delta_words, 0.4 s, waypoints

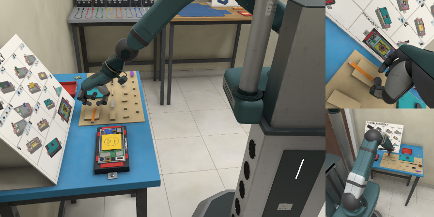R -226 509 831, -4 100 4, -100 -4 -5, 5, tips 18 32 106, 18 62 108, 6 43 74. Base. Camera 542, 1 53 85, 100 -3 0

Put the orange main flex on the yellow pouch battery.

R left 1 down 23 near 16 ccw 2 open 1t500500500i500500500m500500500 B500500500
